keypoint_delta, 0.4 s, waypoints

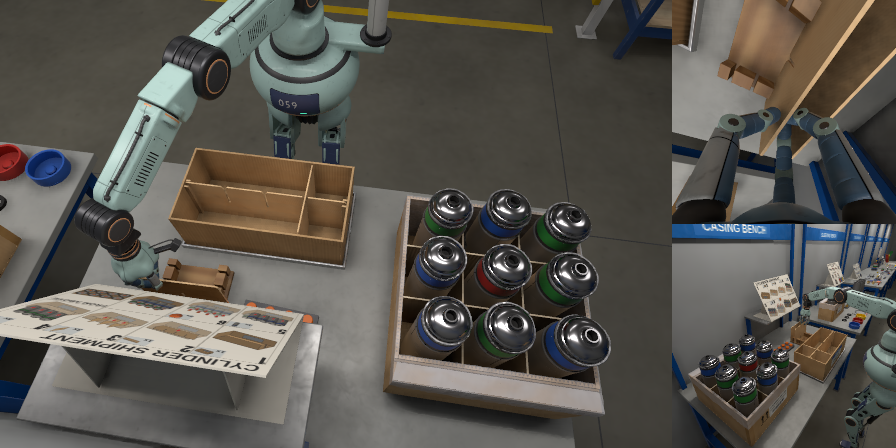R -435 930 342, -1 99 -11, -14 -11 -99, 2, tips 0 -13 147, 6 4 147, -7 4 147. Base. Camera 1083, 0 88 47, 100 0 0

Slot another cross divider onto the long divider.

R500480500503503521497499479t500523487i472484476m527485476 B500500500
